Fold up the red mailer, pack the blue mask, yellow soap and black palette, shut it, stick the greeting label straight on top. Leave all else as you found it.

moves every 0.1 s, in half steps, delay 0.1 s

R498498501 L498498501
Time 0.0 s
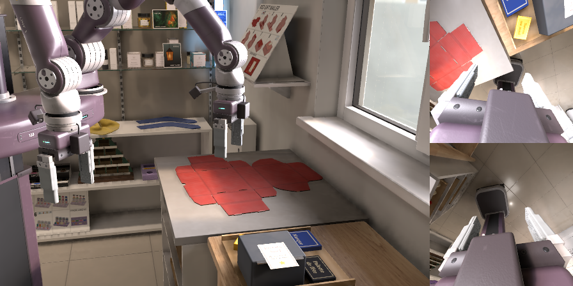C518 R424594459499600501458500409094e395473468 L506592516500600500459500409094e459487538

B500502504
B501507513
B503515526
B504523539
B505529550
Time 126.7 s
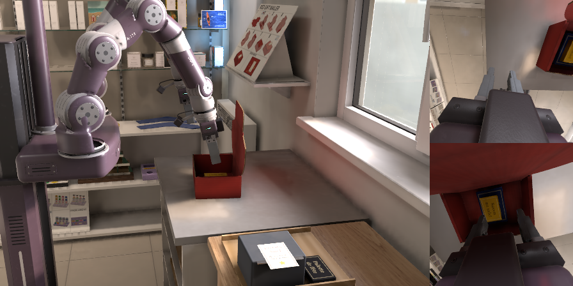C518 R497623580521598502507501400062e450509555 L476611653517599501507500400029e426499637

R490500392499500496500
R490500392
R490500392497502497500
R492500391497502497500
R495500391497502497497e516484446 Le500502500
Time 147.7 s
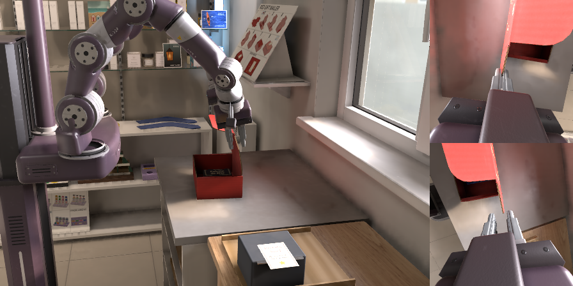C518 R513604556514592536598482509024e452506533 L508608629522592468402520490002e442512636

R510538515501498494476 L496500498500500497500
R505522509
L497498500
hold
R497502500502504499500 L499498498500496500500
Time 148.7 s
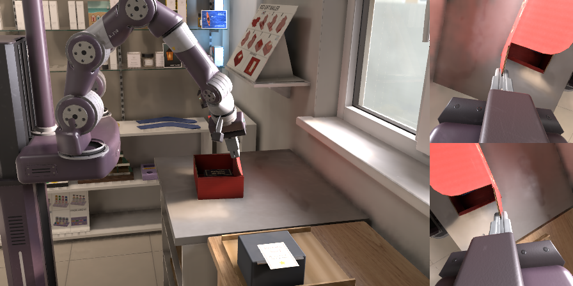C518 R511609558525590536596480482002e450506534 L504609628532590470409520463002e438509635

R476504509510546502500 L480502485490454500500
R476504512510546502500 L482502484490454500500
R477502513510544502500 L482502484490456500500
R478502515510544502500 L482502481489456499500
R480502516511544501500 L484502480490454500500
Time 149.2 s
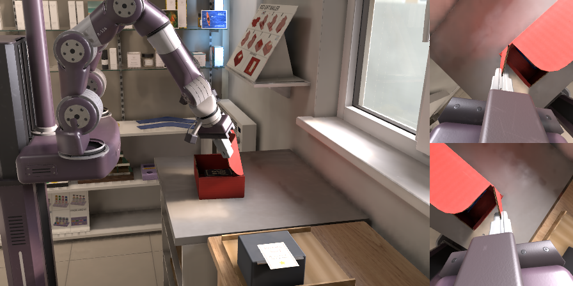C518 R506611560540587529576485437002e440505537 L500610625545587480438515423002e429506630

R483502517511544501500 L485502478490456500500
R484502518511544501500 L487502477490456500500
R486500521511544501500 L490502478489456499500
R486498521510544500500 L490502478489456499500
R489498522511544501500 L492500478489456499500
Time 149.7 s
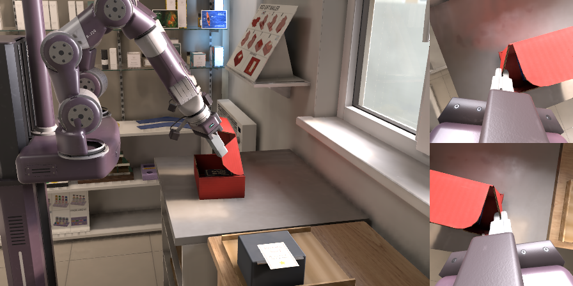C518 R502611565550585516542493410002e432508540 L497611620552585494477508403002e423507624

R492498522511544501500 L496500475489456499500
R495500522511544501500 L498500476489456499500
R495500519510540500500e499504518 L498500478490460498500
R494504512507524492500e495510509 L496502485494476492500e495504491
R494510502505508483500 L495510497499492486500
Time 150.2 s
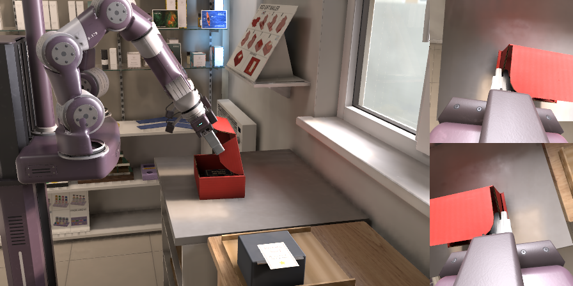C518 R501612570554584504506500400002e431510544 L496611615555583508514500401002e421509619

R493512498502500480500e494514502 L493512501501500482500e480520503
R492514499502500478500 L490514503504500479500
R497522503504500473500e511520517 L494522499503498475500e491532495
R497524503505500471500e516528523 L496524498502498470500e505532491
R497526503503500469500 L497526497502500468500
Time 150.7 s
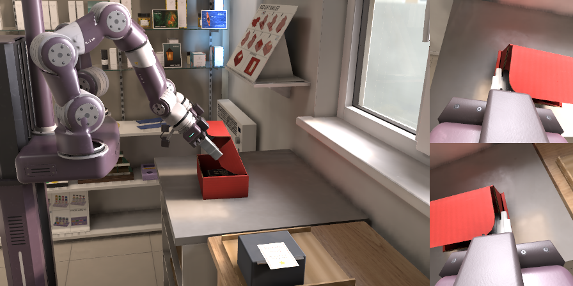C518 R500616570571570506507502400002e430514546 L495615615570570509514499401002e417516619

R500528503502500468500e523546532 L499528498502502468500e523544487
R500526503503498469500 L500526497502502468500
R503528503503498469500e535560544 L503528497503502469500e543554481
R504530505502498468500 L504528499505502468500
R504524505502498473500e530560537 L502524499504502473500e542556482
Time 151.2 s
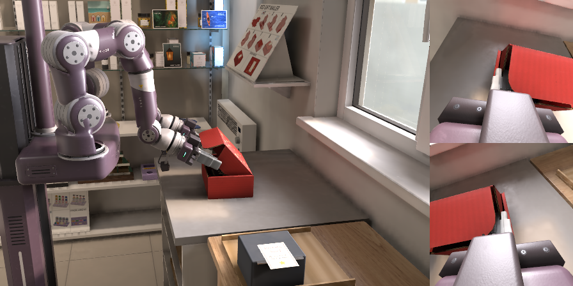C518 R501624570590542507507503400002e439532557 L497624615590542511514497401002e426532614

Le525526490
R498502501 L497502497
hold
hold
L499500498501502502510
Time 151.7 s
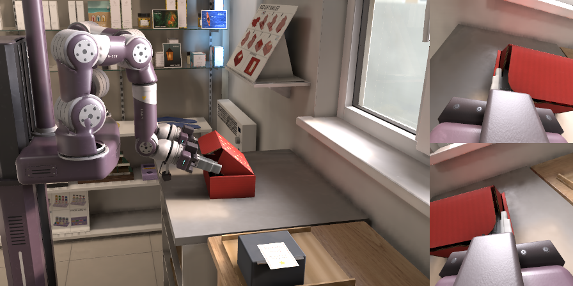C518 R501626570592537508507504400002e441536559 L497625615592538511514497401002e430536612

L499500498500502500508
hold
hold
hold
hold
L498500501503502500500
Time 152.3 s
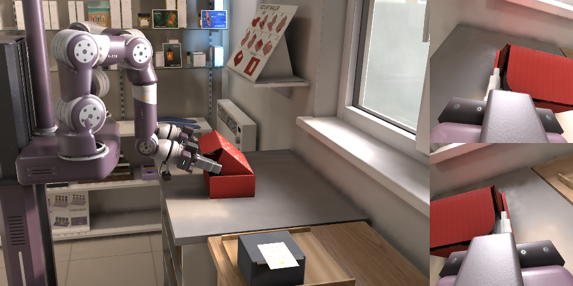C518 R501626570592537508508503400002e440535559 L497625614592537511513496401010e430536612

hold
L489494499
L470488498e489484496
L465486518
L476492553
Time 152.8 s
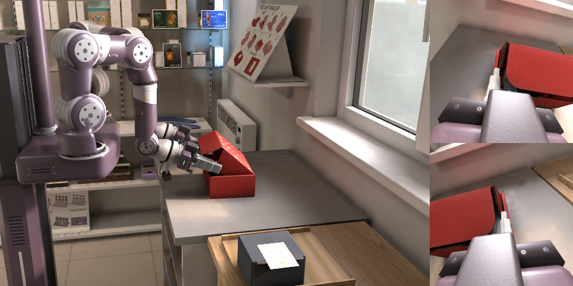C518 R501626570592538509508503400002e441535559 L493623614592538511512497401010e428534612

L488480561499500506518
L495450542498500517500
L500428523500500526526
L503420516500500528500
L503418516500500528519
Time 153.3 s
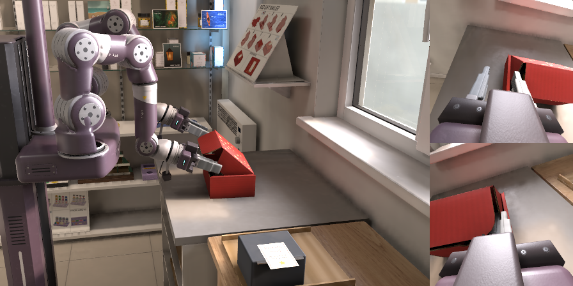C518 R501626570592537509508503400002e441535560 L491610626585552510512499401047e417515622

L502420519500500528500
L501438514498500522500
L501468504499500511500
hold
hold
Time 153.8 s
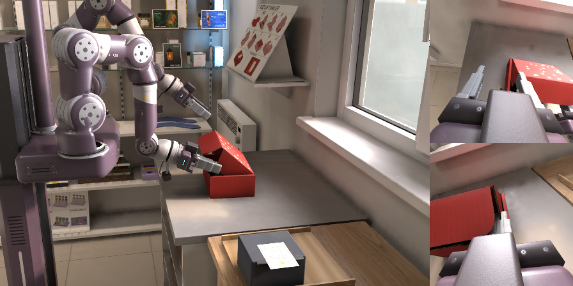C518 R501626570592537508508503400002e441535560 L491598629576564509512500401066e408503624

hold
L501500494501502502500
L507504477508516509500
L514510447519540521500
L519516418532566531500
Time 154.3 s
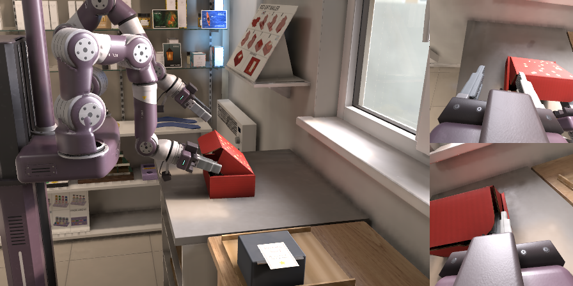C518 R501626570592537508508503400002e441535560 L492599625573568505503505400066e409503624

L516522402544588539500
L506526403552602543500
L496522416558606543500
L493516434557602539500
L493510459550588534500
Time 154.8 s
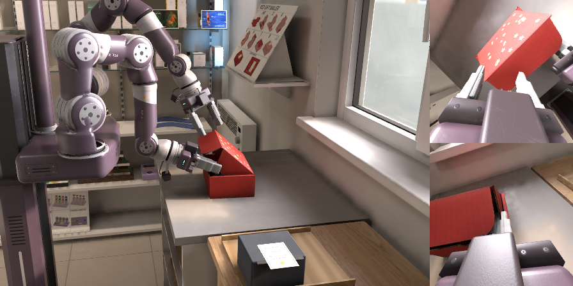C518 R501626570592537508508503400002e441535560 L494605603540591493422529444066e421504619

L494504479538564526500
L497500493523538512500
L499498498508516504500
hold
hold
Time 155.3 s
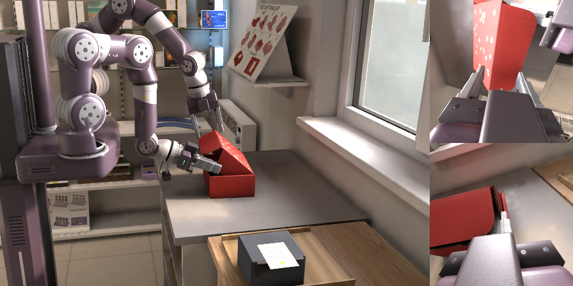C518 R501626570592537508508503400002e441535560 L494606599524597503404524489066e428506613

L504510502500498503500
R500500500500500500510 L509522505
R500500500500500500508 L511528507500500503500
R494496499 L508526507500500503500
R478490498 L504516505500500503500
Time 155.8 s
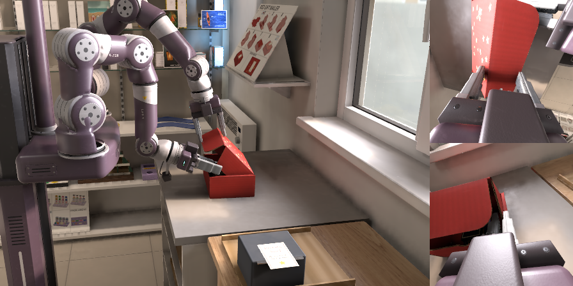C518 R501626570592538508508503400010e441535560 L496611600521598503403521488067e433509613

R464484493
R474488480e493490495
R493496469500500500490e518494491 Le503500500
R512506477498496507500e529494485 Le500502500
R521514494494492512500
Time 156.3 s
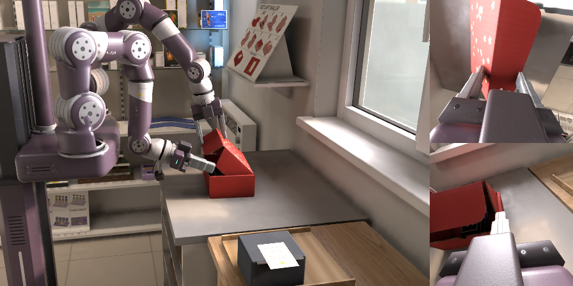C518 R497625565591540510509502400000e442532558 L496612600521598503403521488067e434510613

R514522502495494509500
R503524503
R497514503
hold
R497508500
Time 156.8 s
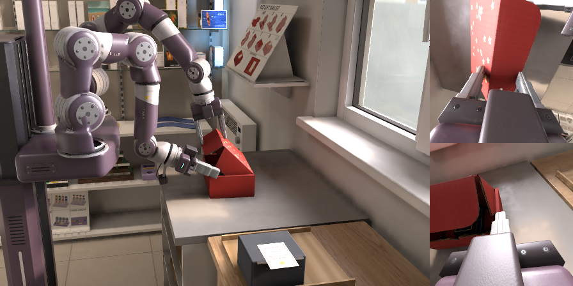C518 R499628565590542511512501401000e444534557 L496612600521598503403521488066e434510613

hold
L503500500
L512504503499500506500
L525510506498500510500
L525518506499502511500
L518526503499500511500
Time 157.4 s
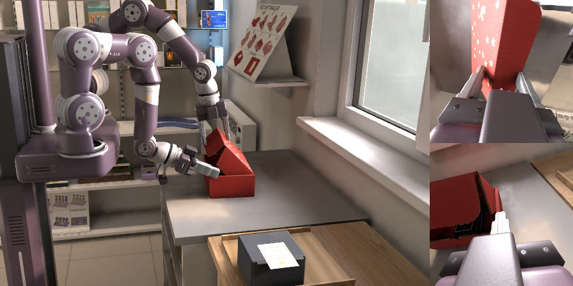C518 R499628565590542511512501401000e444534557 L500614601514599502402515488066e440513613

L512528503498500510500
L511530501499500508497
L507532502
L501532502
R497508500 L496530501
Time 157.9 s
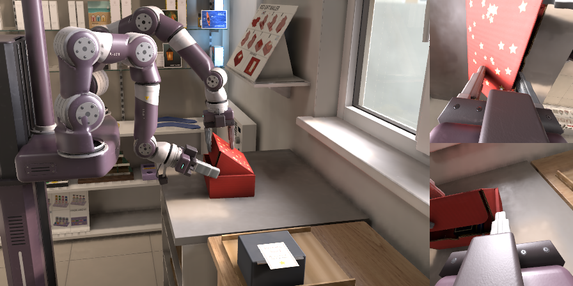C518 R499628565590542511512501401000e444534557 L502622601508600501401508488064e446519612

L493528501
L489524499
L484524500498500501514
L479522499499500506500
L478520498500500510513
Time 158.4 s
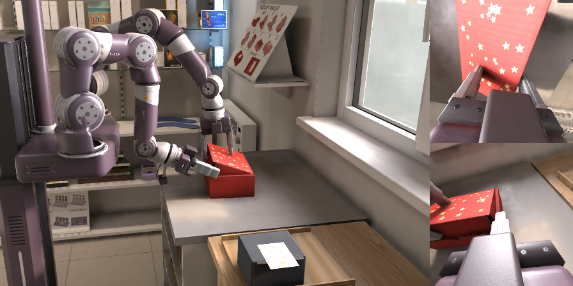C518 R499628566590542511512501401000e445534557 L500626601510600501401510488079e446520612

L480520498499500508500
L488522497
L492522499
L494520499
hold
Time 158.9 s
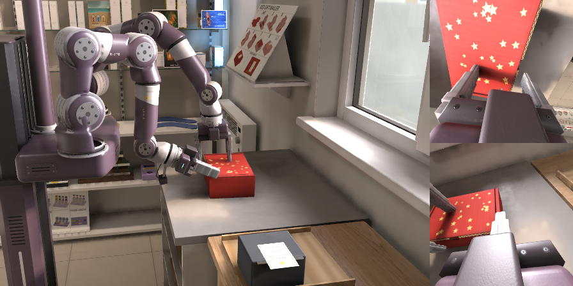C518 R499628566590542511512501401000e444534557 L497631600506600501401506488088e448522611

hold
hold
R497490500 L495470504498500501495
R497472497496496501510 L498432510496502498468
R502468490478480489507 L503414523487504487500
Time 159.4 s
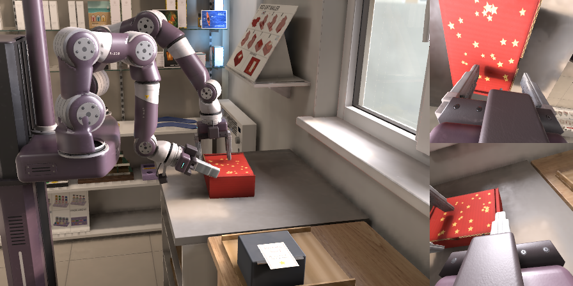C518 R499626565589543512513500401009e443531556 L497625601508600499401508488058e444518613

R503478482458464477500 L504416537478506476470
R507484479451454470500 L508418545476508470500
R508486478451452470508 L509422547476506470472
R508486475451452470500 L511422545476506470500
R507484477449452469504 L508428542477508472500
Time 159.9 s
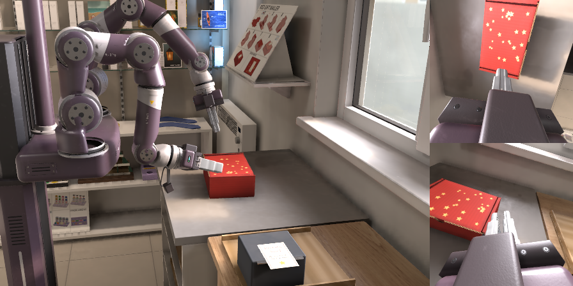C518 R502621560589531533545453424012e450534541 L500603613532592477405531490000e428506625

R507486477451452470500 L503454526485506481500
R507486477451452470504
R508486475451452470500 L500498500
R510488474453450471503
R510488474455448472500
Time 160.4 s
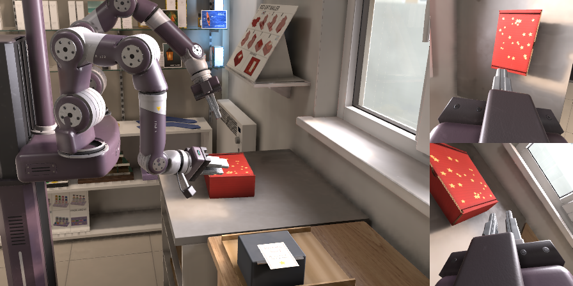C518 R504618555578529555550418471024e450533525 L501598616539587470408538490000e423505628

R510486471457446473505
R511488468459442474500
R514490466463440476500
R517488461468436479500
R519490457475432484500
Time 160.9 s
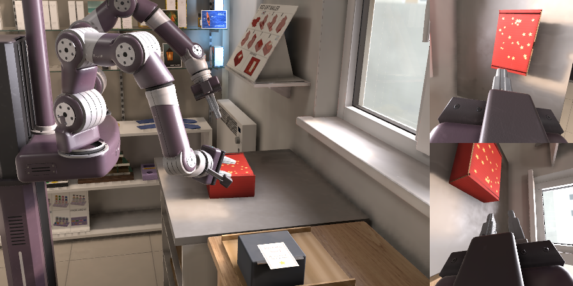C518 R508615546550537578528408526028e451530513 L501598616539587470408537490000e423505628

R520492451484428493500
R521494447489426499500
R523496446491426502500
R522498451494432502500
R512498473497458503500
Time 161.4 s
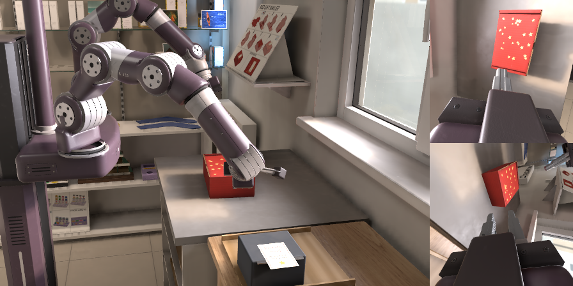C518 R515613531494546589495411546028e467541503 L501598616539587470408538490000e423505628

hold
R495496507500498500500
hold
hold
hold
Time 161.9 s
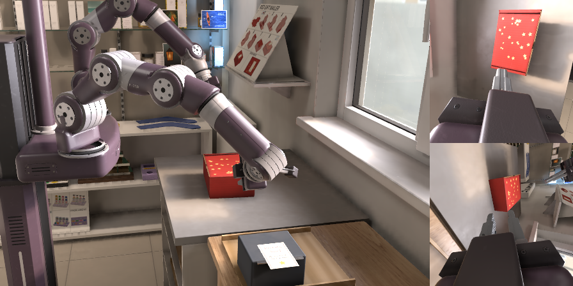C518 R515613529482547587490412546028e473548502 L501598616539587470408537490000e423505628

hold
R498496504 L497500503
hold
hold
hold
hold
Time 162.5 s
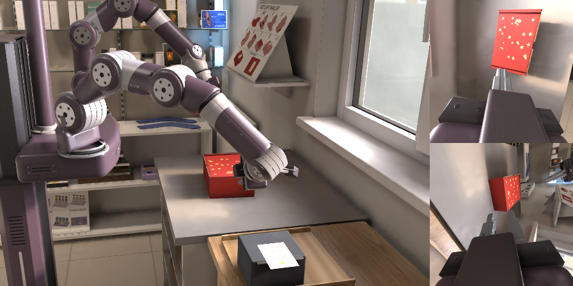C518 R516613530482547587491412546028e473548503 L501598616539587470408537490000e423505628

B500495500
B500486500
B500476500
B500467500
B500458501
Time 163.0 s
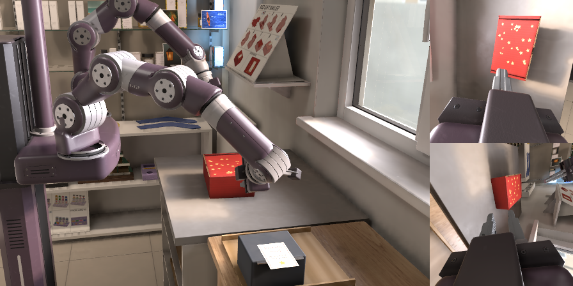C518 R517613521482547586490412546028e475548493 L503598607539587470408537490000e425505619

B500450501
B500444501
B500439501
B500436501
B500433500
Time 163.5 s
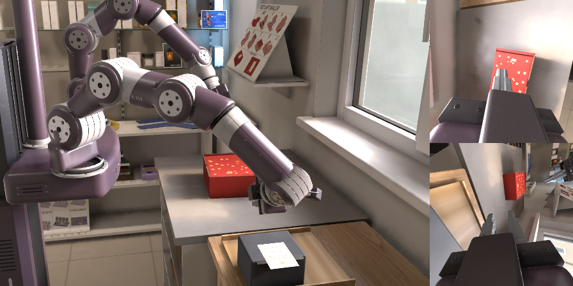C518 R524613491482547587490412546028e481548463 L508598577539587470408537489000e431505589

B500432500
B500432501
B500435501
B500439501
B500443501
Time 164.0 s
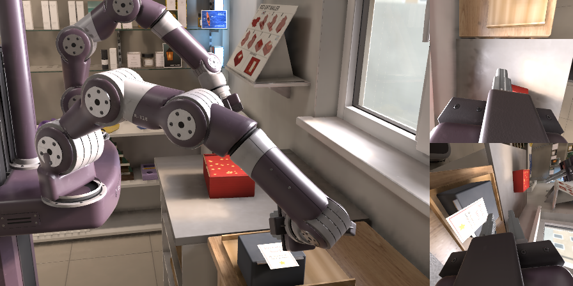C518 R531613456482547587490412546028e489548429 L516598542539587470408537489000e438505554

B500449501
B500457500
B500466500
B500475500
B500485500
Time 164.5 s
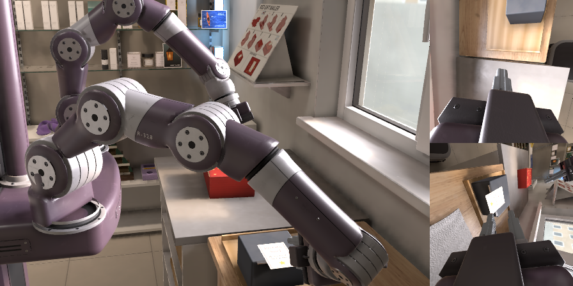C518 R535613436482547587490411546028e492548410 L520598522539587471408537489000e442505535

hold
hold
hold
hold
hold
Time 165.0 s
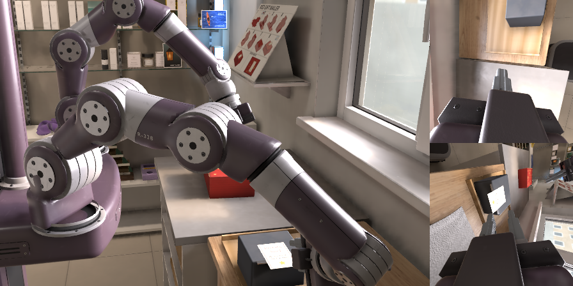C518 R536613434482547586490412546028e493548406 L520598520539587470408537489000e442505531

R494526512512500503500 Le494508499
R491552528525498506500
R491562533529498507500
R489558534525498506500
R486540537518498503500
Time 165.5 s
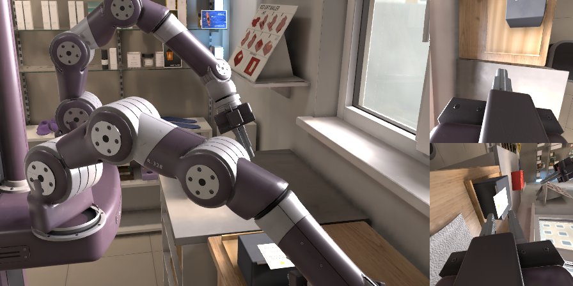C518 R534623439479531593494405530028e496560406 L520598520539587470408537489000e442506531

R487516538511500501500
R489504540506502501500
R489500537504502502500
R493498523503500500500
hold
